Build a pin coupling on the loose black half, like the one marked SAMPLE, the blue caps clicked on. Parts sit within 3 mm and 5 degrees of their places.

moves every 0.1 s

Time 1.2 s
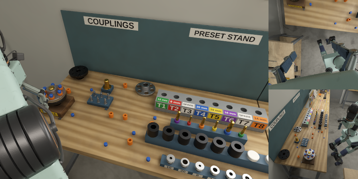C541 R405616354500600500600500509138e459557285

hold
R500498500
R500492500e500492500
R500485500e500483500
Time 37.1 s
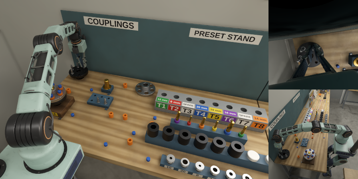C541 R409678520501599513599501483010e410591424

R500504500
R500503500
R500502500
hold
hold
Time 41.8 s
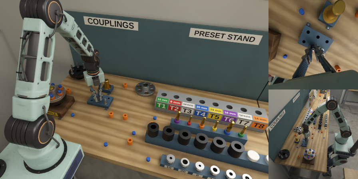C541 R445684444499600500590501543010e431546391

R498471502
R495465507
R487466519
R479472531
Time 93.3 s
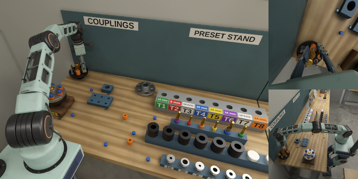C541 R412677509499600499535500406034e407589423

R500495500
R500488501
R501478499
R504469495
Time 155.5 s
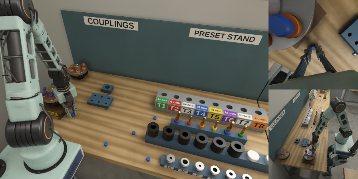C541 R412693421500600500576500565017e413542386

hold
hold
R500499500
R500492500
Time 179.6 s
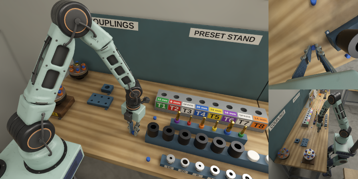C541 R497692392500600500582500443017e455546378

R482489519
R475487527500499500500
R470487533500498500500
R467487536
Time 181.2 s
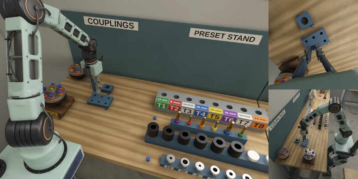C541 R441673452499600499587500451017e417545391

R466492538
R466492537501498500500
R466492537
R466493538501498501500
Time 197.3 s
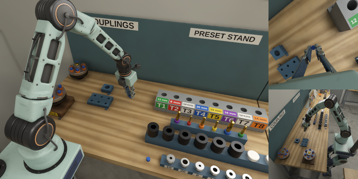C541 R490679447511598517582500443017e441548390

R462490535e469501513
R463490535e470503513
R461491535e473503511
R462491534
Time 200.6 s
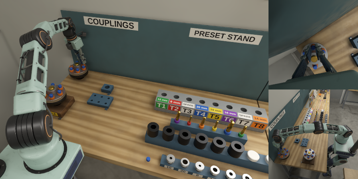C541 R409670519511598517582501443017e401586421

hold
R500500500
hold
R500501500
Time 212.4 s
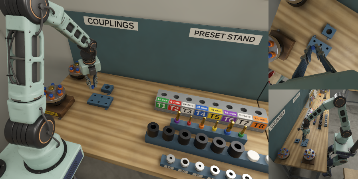C541 R437667455489598517588501548017e426539380

R469493541501489500500
R469494542501489500500
R468494542501490500500
R468494542501490500500
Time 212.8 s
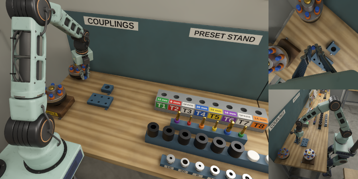C541 R423664473487598515578501562017e423545391

R468494543501490500500
R469496542501490501500
R468496542501489501500
R468497542501489500500
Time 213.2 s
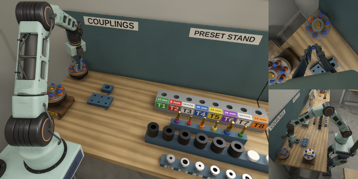C541 R409662491484598513567501574017e419555403

R468498542501490500500
R469500541501490501500
R473503538501490500500
R479507531501491500500
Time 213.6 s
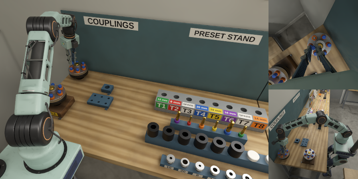C541 R395662508482598510555502584017e414573416

R484511522501493501500
R492512512
R498510504
R500505501501500500500
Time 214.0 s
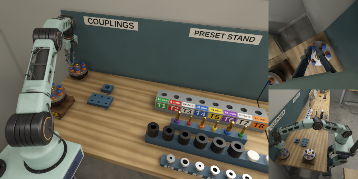C541 R391667514481598509550502587017e413583422

hold
R500500500
hold
hold
R500501500
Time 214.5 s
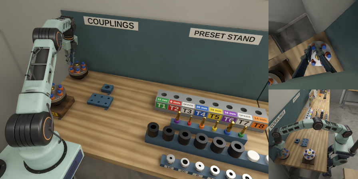C541 R391668514481598510549501587017e413583422

R500502500
R500504500
R500504500
R500505500
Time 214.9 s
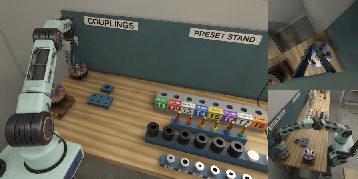C541 R391669514481598510549501587017e413584422

R500504500
R500503500
hold
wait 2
R500501500
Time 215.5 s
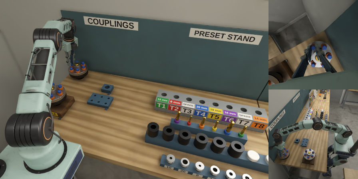C541 R391670514481598510549501587017e413584422

R500503500
R500505500
R500505500
R500507500
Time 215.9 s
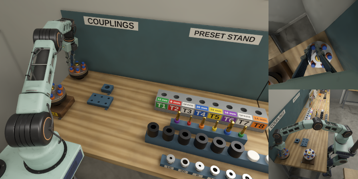C541 R391671514481598510549501587017e413584422

R500509500
R500512500
R500514500
R500516500
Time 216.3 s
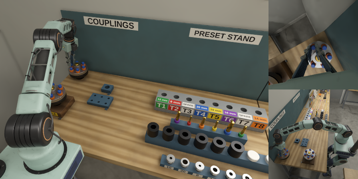C541 R391671514480597511549500587017e413584422

R500518500499500499500
R500520500
R500521500
R500503502499500500500
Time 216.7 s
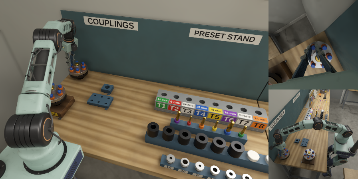C541 R391671514481597511549500587017e413584422

R500502501
hold
hold
hold
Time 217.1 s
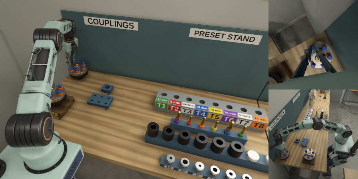C541 R391671514481598511549500587017e413584422

hold
R500502500500500499510
R500502500499500499509
hold
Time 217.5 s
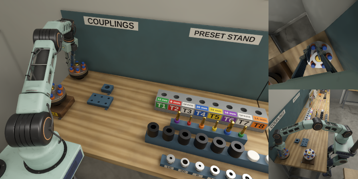C541 R391672514481598510549501587026e413584422

R500501500
R500498499
R499492500501500501500
R500485501
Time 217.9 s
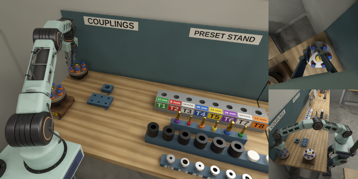C541 R391670514481598510549501587026e413584422

R500475500
R500466500500500500534
R500459500
R500457500
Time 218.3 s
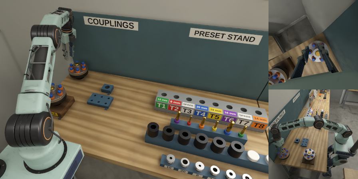C541 R391654515481598511549500587042e413580420

R499461500
R499469500
R500479500
R500487500
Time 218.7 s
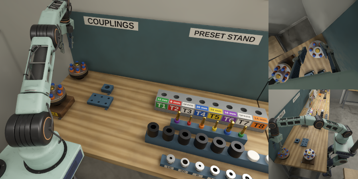C541 R391642515481598511549500587060e413579420

R500494500
hold
hold
hold
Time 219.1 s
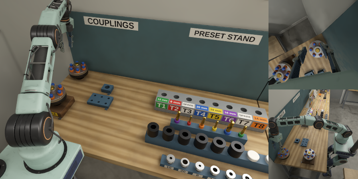C541 R391641515481598510549501587060e412580420

hold
hold
hold
hold
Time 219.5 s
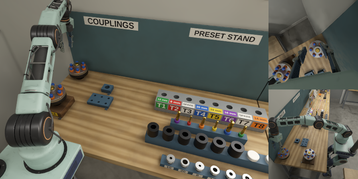C541 R391641515481598510549501587060e412580420

hold
hold
hold
hold
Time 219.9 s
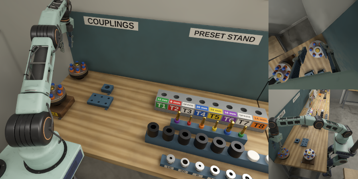C541 R391641515481598510549501587060e412580420

done
